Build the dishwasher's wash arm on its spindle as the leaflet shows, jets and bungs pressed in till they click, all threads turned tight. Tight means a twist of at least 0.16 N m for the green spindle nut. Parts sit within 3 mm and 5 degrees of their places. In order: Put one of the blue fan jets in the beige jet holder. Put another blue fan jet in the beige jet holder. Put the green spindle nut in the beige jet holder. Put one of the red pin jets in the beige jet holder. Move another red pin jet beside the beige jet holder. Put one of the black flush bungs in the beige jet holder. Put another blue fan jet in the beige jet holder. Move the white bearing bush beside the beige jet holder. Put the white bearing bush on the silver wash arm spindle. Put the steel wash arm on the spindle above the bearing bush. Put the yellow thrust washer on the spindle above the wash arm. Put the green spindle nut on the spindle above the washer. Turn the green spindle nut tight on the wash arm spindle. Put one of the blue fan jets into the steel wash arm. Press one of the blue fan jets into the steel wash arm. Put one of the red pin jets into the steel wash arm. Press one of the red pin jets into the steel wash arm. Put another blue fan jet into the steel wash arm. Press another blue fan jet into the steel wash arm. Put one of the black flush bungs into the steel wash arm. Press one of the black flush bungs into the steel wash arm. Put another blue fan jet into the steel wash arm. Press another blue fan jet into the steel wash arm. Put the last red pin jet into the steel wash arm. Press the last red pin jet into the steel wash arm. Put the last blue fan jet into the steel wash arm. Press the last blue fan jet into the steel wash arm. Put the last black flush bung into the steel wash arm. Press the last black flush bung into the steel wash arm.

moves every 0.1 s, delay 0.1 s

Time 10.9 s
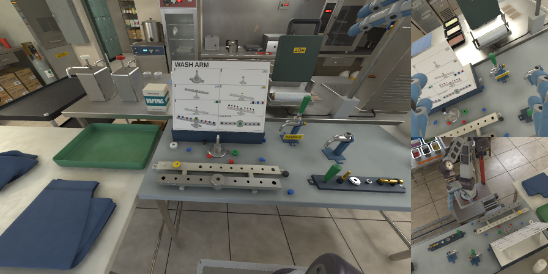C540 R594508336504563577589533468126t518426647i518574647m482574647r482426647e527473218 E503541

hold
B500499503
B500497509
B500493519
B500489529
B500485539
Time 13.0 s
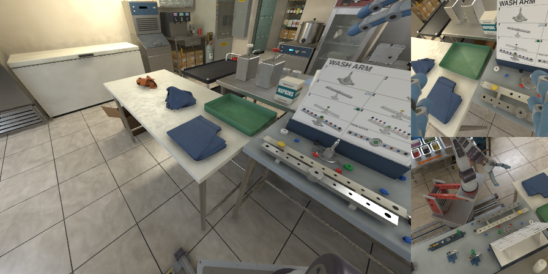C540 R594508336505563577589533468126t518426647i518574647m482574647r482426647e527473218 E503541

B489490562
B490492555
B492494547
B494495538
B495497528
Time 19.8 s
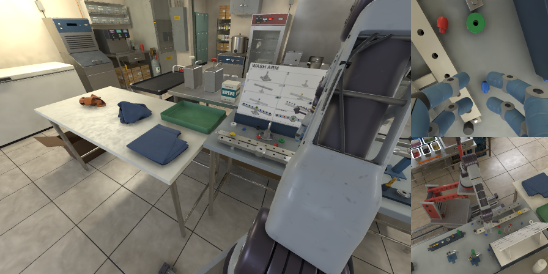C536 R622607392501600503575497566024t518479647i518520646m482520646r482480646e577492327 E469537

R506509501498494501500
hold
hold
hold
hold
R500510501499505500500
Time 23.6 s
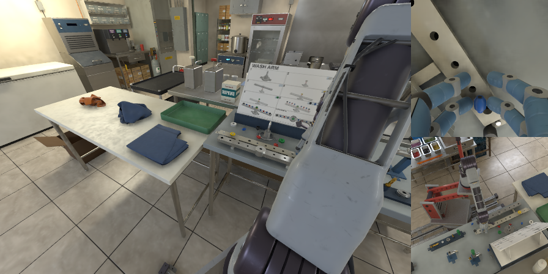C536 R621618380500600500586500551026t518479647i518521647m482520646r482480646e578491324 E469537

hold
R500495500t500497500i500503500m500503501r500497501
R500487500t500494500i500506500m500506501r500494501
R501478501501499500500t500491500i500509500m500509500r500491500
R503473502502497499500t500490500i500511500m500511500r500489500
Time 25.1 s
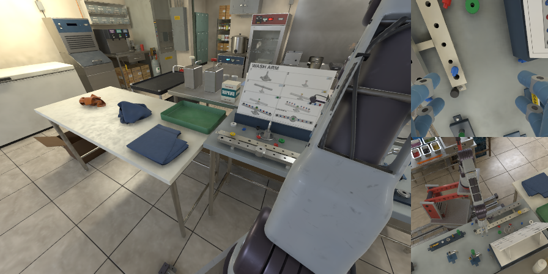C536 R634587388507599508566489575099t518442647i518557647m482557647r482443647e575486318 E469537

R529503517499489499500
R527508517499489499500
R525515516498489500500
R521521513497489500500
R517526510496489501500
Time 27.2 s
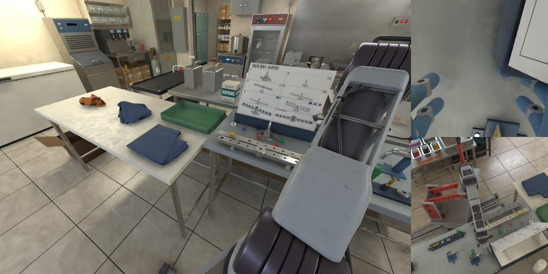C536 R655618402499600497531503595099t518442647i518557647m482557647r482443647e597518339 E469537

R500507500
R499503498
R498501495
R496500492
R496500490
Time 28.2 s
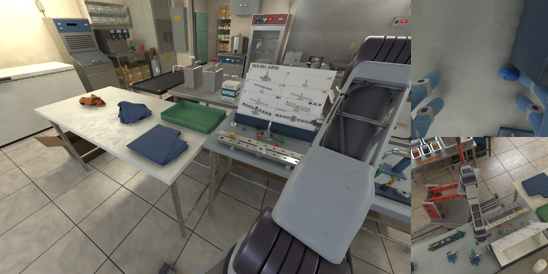C536 R652620396499600497531503595099t518442647i518557647m482557647r482443647e596513336 E469537

R495500489
R495500490
R495500491
R496499491
R496500491
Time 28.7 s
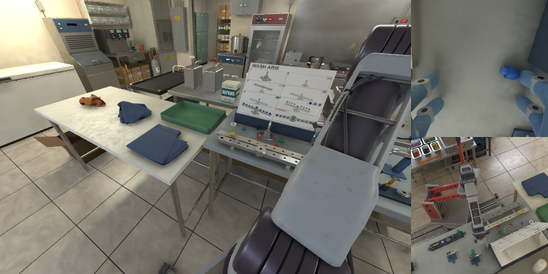C536 R650620391499600497531503595099t518442647i518557647m482557647r482443647e594508333 E469537

R496500491
R496500492
R497500493
R498500496
R499500498
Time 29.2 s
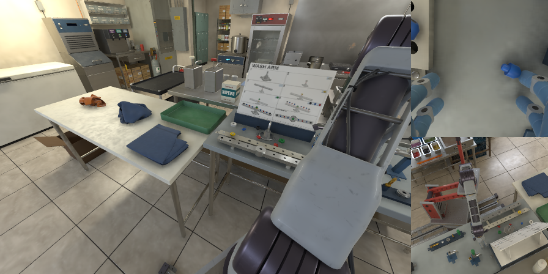C536 R648620387500600497531503595099t518442647i518557647m482557647r482443647e593506331 E469537

hold
hold
R501495502
R501490504
R499486505501501499500
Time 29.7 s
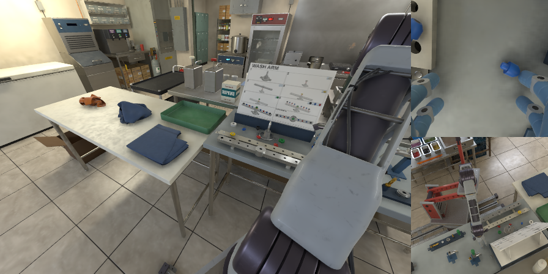C536 R648618387499600497531503595099t518442647i518557647m482557647r482443647e593505331 E469537

R497486505501504498500
R495489505503512495500
R494494506506519492500t500503500i500499500m500499500r500501500
R494496507510526490500t500507500i500496500m500496500r500504500
R495498508513530490500t500510500i500492500m500493500r500508500
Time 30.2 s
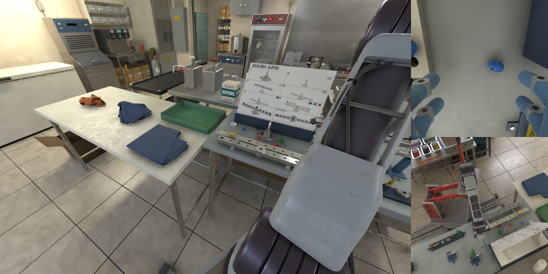C536 R646614390510599504554491584096t518445647i518556647m482556647r482444647e587499328 E469537

R496497507516532492500t500511500i500490500m500490500r500510500
R496497506518532493500i500489500m500489500r500511500
R497497505520531495500t500505500i500489500m500489500r500511500
R497497505521530498500t500503500i500489500m500489500r500511500
R498496504522529500500t500504500i500488500m500489500r500512500
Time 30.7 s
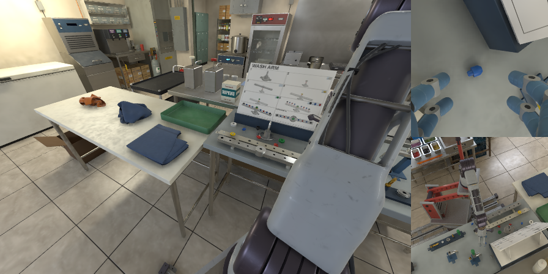C536 R645612394529593524586464536069t518456647i518541647m482542647r482459647e581492324 E469537

R498496503523529502500t500506500i500488500m500488500r500512500
R498496502523526504500t500507500i500488500m500488500r500512500
R498497501523524506500t500509500i500488500m500488500r500512500
R498497501523523508500t500510500i500494500m500494500r500506500
R498497500524523510500t500511500i500495500m500494500r500505500
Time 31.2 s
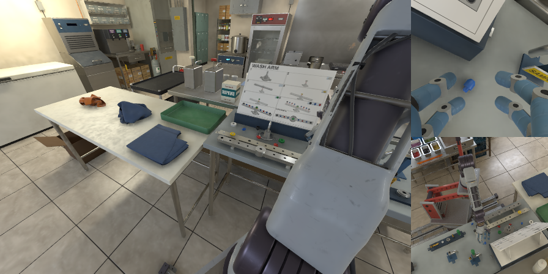C536 R644610396538582543593469478042t518467647i518525647m482526647r482475647e579489320 E469537

R498498500523521511500t500505499i500498499m500498499r500502499
R497499501521517511500t500504499i500492498m500491498r500508498
R497499501517513509500t500502500i500499500m500499500r500501500
R498499500513510508500t500500501
R499499500507506505500t500504499i500496499m500496499r500504499
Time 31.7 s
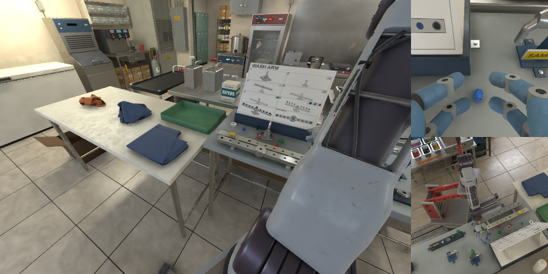C536 R643609396540571558584497446031t518474647i518521646m482521646r482479646e580488318 E469537

R499500500t500502500i500501500m500501500r500499500
Ri500499500m500499500r500501500
R500500500500500500500t500501501i500503501m500503501r500497501
hold
Rt500501500
R502507502
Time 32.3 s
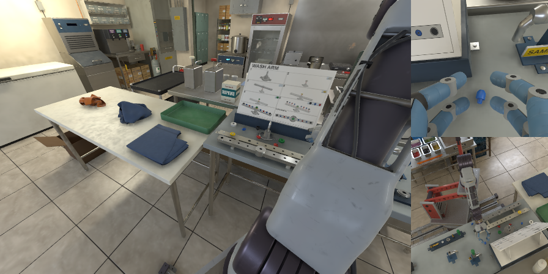C536 R643608396540571558583500444029t518477647i518522647m482522647r482478647e580488318 E469537

R504517505501501500500
R506522507
R506519507
R505513506
R502509504
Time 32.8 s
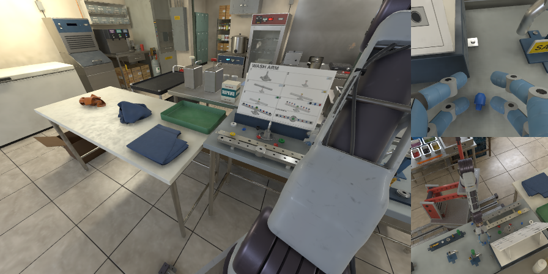C536 R645617399540570559582500443029t518477647i518522647m482522647r482478647e584494324 E469537

hold
R500502500
hold
Rt500503500i500497500m500497500r500503500
Rt500505500i500495500m500495500r500505500
Rt500505500i500495500m500495500r500505500
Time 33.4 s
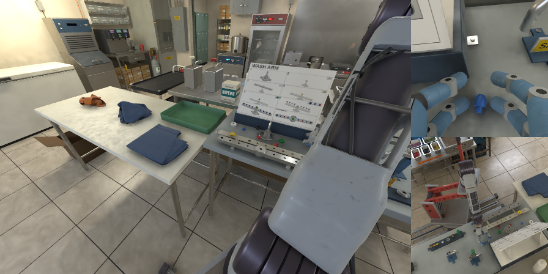C536 R645618400540570559582500443027t518479647i518521647m482521647r482479647e585495324 E469537

Rt500505500i500495500m500495500r500505500
Rt500502499i500498499m500497499r500502499
Rt500505498i500493497m500492497r500508497
Rt500506498i500491497m500491497r500509497
hold
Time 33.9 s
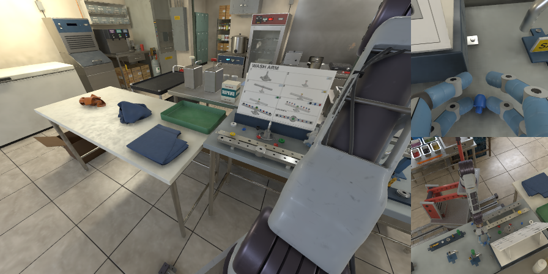C536 R645618400540570559582500443012t518485645i518514645m482515646r482485646e585495324 E469537

hold
hold
R499498500
R496491498
R489485495
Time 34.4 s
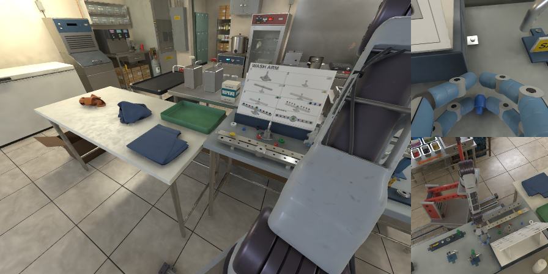C536 R645618399540570559582500443002t518490645i518507644m482515646r482486646e584494323 E469537

R476485491500499500500t500496502i500507503m500499501r500500501
R464488489500498501500
R453492487499497501500
R448494487499497501500r500502500
R446496487499496500500m500498499
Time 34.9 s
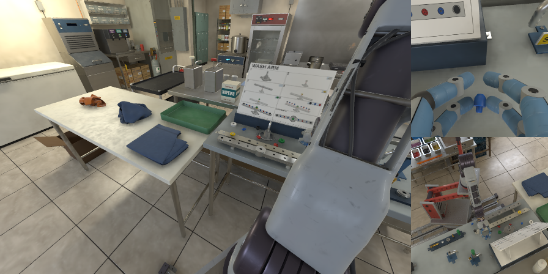C536 R629611394538571559584501446012t518486646i518514646m482515648r482484647e573485318 E469537

R450498488499496500500
R458502490499496501500r500503499
R469507492498497501500m500497499
R482512495
R492513499r500503499
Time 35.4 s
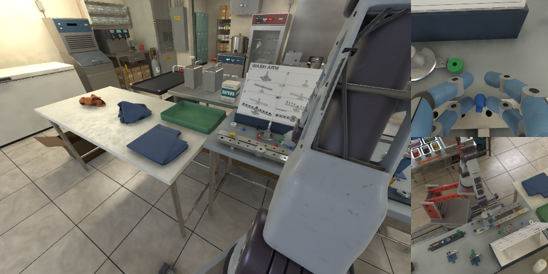C536 R607612389534572560587500451012t518486646i518514646m482515647r482485647e564481317 E469537

R498508500m500497498
Rm500496498r500504499
hold
hold
Rr500504498
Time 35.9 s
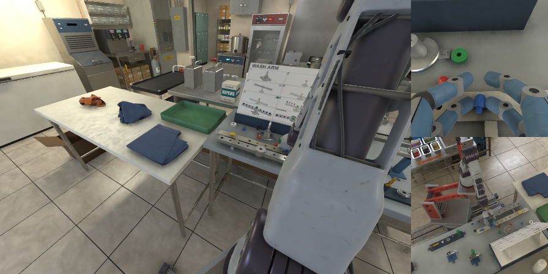C536 R606615389534573560587500451012t518486646i518514646m482515647r482485647e565482319 E469537

hold
R501500501m500496499
Rr500504499
Rm500495499
Rr500505499
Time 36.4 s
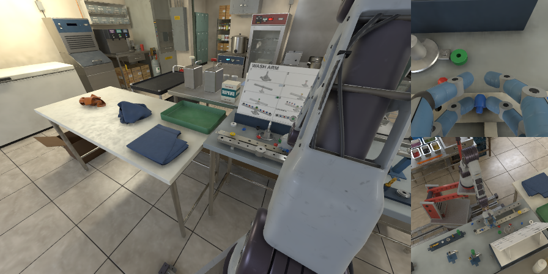C536 R606615389534573560587500451012t518486646i518514646m482515647r482485647e565483319 E469537

hold
Rt500499500i500501500m500496498r500504498
Rt500496500i500505500m500500498r500500498
Rt500492500i500508500m500504498r500495498
Rt500490500i500510500m500509499r500491499
Rt500493500m500510500r500490500
Rm500507501r500493501
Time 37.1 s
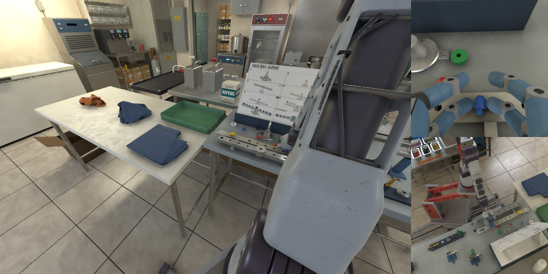C536 R606615389534573560587500451029t518477647i518522646m482520645r482480645e565482319 E469537

Rm500503501r500497501
R499495500t500497500i500504500m500504501r500496501
R499488500
R499485507501497500500
R500487518502493500500i500501500
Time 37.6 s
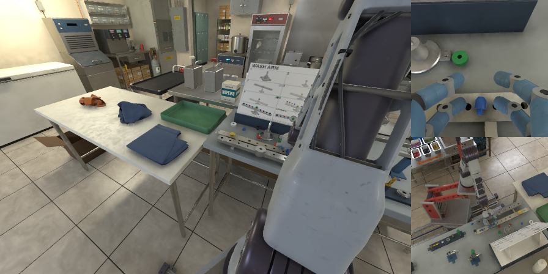C536 R606612389534573560587500451039t518473647i518527647m482527647r482473646e564481316 E469537

R501492525502489500500
R502496527502487500500
R502500525501486500500
R501501522500487500500
R501501519500489500500
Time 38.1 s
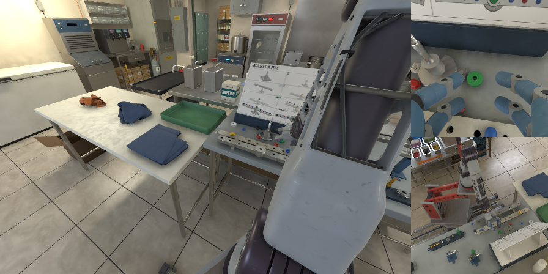C536 R606609402521571567595501470040t518472647i518528647m482528647r482472646e568483319 E469537

R501500517500492500500
R501501511500495500500
R500500505
hold
hold
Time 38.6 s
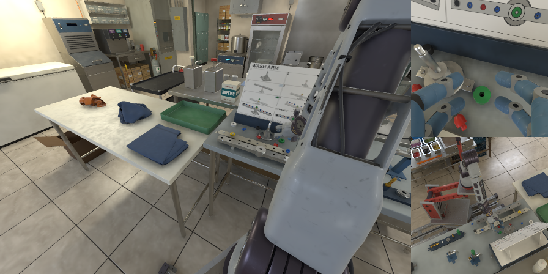C536 R606609408514571569598501480040t518472647i518528647m482528647r482472646e569485321 E469537

R502508504501500499500
R504516508
R504520509
R503516508
R501512506
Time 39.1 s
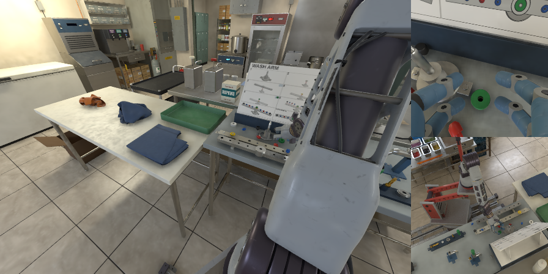C536 R608615410514570570598500480040t518472647i518528647m482528647r482472646e573490327 E469537

R500507504
hold
hold
R500500500
Rt500503500i500497500m500497500r500503500
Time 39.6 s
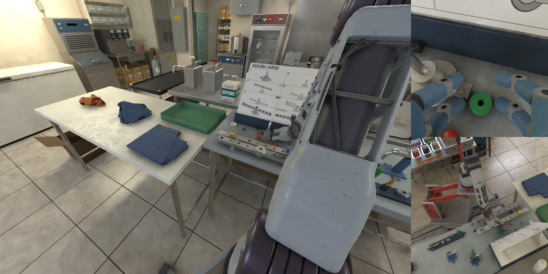C536 R608618412514570570598500480040t518472647i518528647m482528647r482472646e573491328 E469537

Rt500505500i500495500m500495500r500505500
Rt500505500
Rt500505500i500495500m500495500r500505500
Rt500504500i500495500m500495500r500505500
Rt500502499i500497499m500497499r500503499
Rt500505499i500492498m500492498r500508498
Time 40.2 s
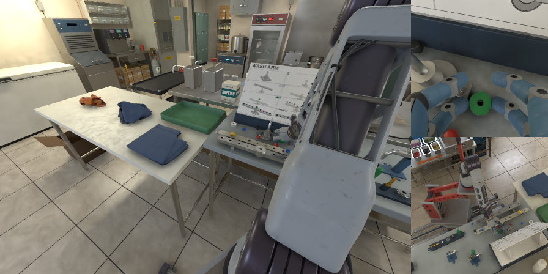C536 R608618412514570570598500480025t518480647i518521647m482521647r482479647e573491328 E469537

Rt500505498m500492497
R500496499i500494498m500492498r500508498
R499489497
R493482496t500501500
R483480496501498499500i500499500
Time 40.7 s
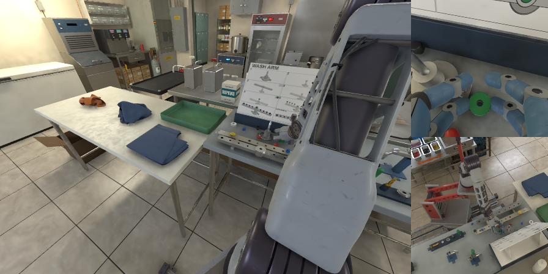C536 R607615411515570570598500480013t518485645i518514644m482520646r482480646e571489326 E469537

R471484497501496499500
R461491497501494500500t500496502i500505503m500499501r500501501
R454496498500492500500
R450498498500491500500i500505502m500498500
R450500499500491500500
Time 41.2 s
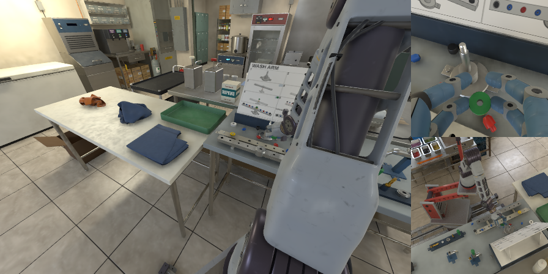C536 R589609410509569571599499489020t518482646i518517646m482521647r482479647e561483322 E469537

R454500498500492501500m500497499r500503499
R462503498499493501500m500497499
R471508499499495500500m500496499
R482513500499497500500r500504499
R492514500
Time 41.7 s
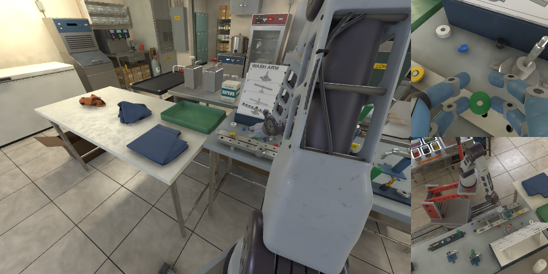C536 R570611409500570571600499500022t518481647i518519647m482521647r482479647e555483324 E469537

R498511500
Rm500495498
Rr500505498
hold
hold
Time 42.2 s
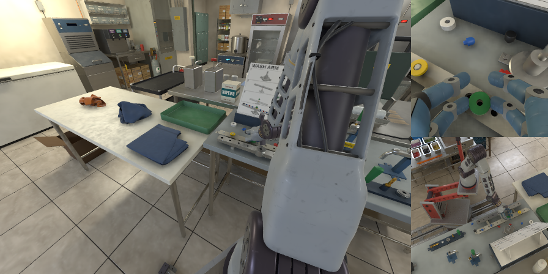C536 R568615409500570571600500501022t518481647i518519647m482520647r482480647e555484326 E469537

Rt500496500i500504500m500498499r500501499
Rt500493500i500507500m500503499r500497499
Rt500490500i500510500m500507499r500492499
Rt500491500i500509500m500510499r500490499
Rm500508500r500492500
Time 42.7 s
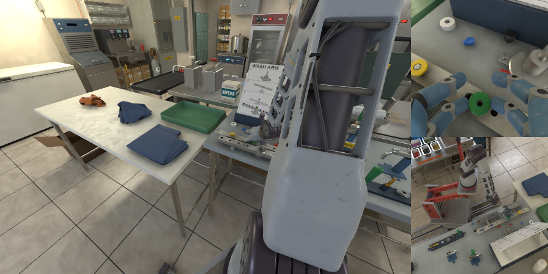C536 R568615409500570571600500501037t518473647i518526647m482524646r482476646e556484326 E469537

Rm500505501
Rr500499501
hold
R501496500
R502488500
R503484502501503500500
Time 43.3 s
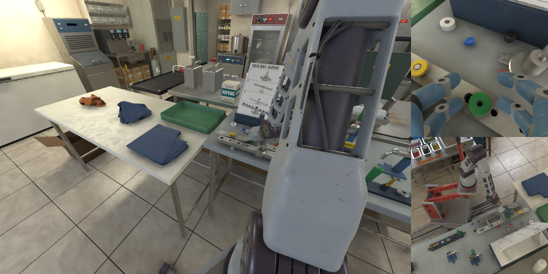C536 R569613409500570571600500501045t518469647i518530647m482531647r482470647e555483325 E469537

R504488504503508501500
R504494506504513501500t500504500i500496500m500496500r500503500
R504497506504517500500t500505500i500495500m500495500r500505500
R503498506504520498500t500505500i500495500m500495500
R504499506503521497500t500503499i500495499m500495499r500505499
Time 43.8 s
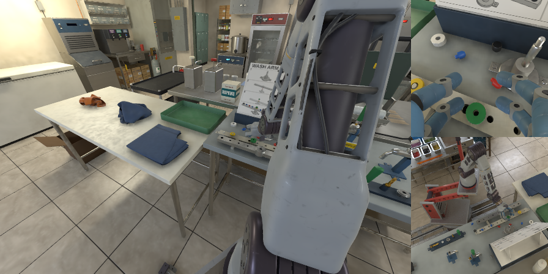C536 R571609411514566573598501481038t518473647i518527647m482527647r482473647e550482325 E469537

R503500506502521497500t500501500i500499500m500499500r500501500
R503500506501521498500m500499500
R503500506500522498500
R503500506499523498500
R503501506499524500500
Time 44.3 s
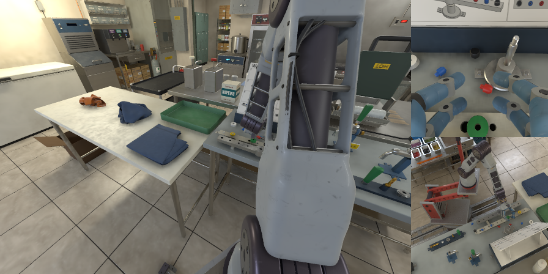C536 R574608414543564564585497447035t518475647i518525647m482525646r482475646e541485330 E469537

R504501506499525502500
R505501506498524504500
R505501506498521505500
R504501505498518506500
R503501504499514505500
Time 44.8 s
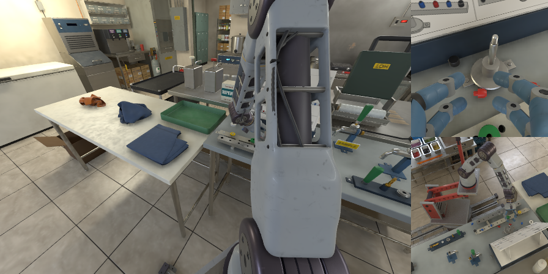C536 R576609417561568541558499418035t518475647i518525647m482525646r482475647e537489336 E469537

R502500503500509504500
R502500501500504502500
hold
hold
hold
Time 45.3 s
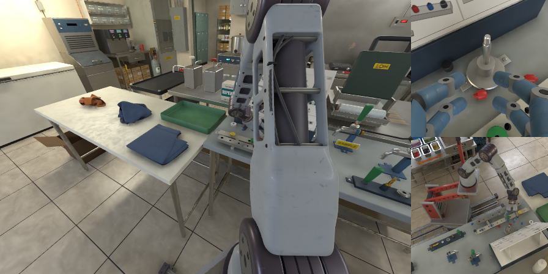C536 R577609418562571534548500412035t518475647i518525647m482525646r482475647e537490337 E469537

R504509502
R507517504500499499500
R509521505
R507516504
R506512504
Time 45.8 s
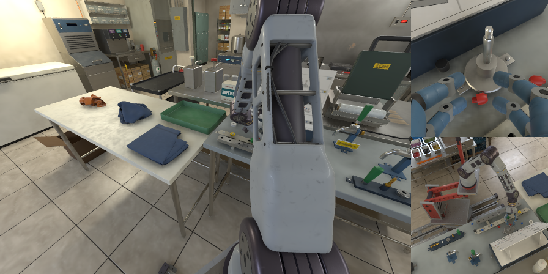C536 R580616419562570535549500413035t518475647i518525647m482525646r482475647e539495342 E469537

R503507502
R502503501
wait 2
Rt500502500i500498500m500499500r500502500
Rt500505500i500495500m500495500r500505500
Rt500505500
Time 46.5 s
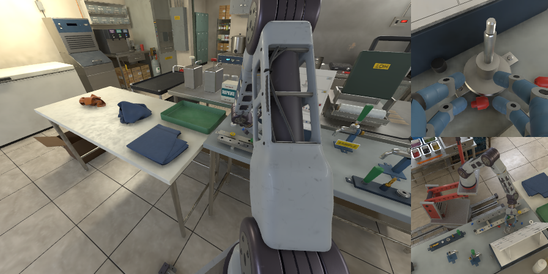C536 R581618420562570535549500413031t518476647i518524647m482524646r482476647e540496344 E469537

Rt500505500i500495500m500495500r500505500
Rt500505500i500495500m500495500r500505500
Rt500502500i500498500m500498500r500502500
Rt500503498i500495498m500495498r500505498
Rt500504498i500493497m500492497r500508497
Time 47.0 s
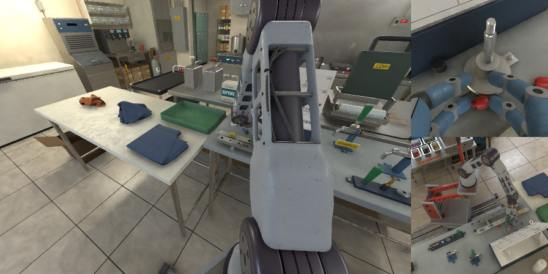C536 R581618420562570535549500413019t518483646i518518646m482519647r482481647e540496344 E469537

hold
Rt500504500i500495499m500491498r500509498
Rt500502500m500492498
hold
R500499500
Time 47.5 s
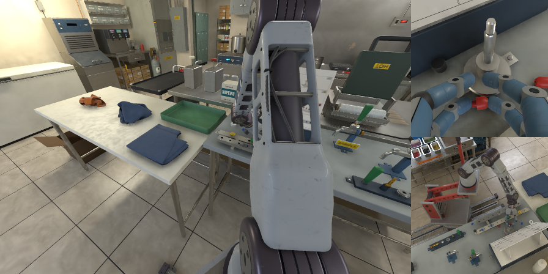C536 R581618420562570535549500413007t518487645i518511644m482518646r482482647e540496344 E469537

R499493497t500497502i500505503m500498501r500503500
R499486492
R503484482i500505502m500497500r500504500
R509487472m500495499
R514490464499500500500t500499500r500505499
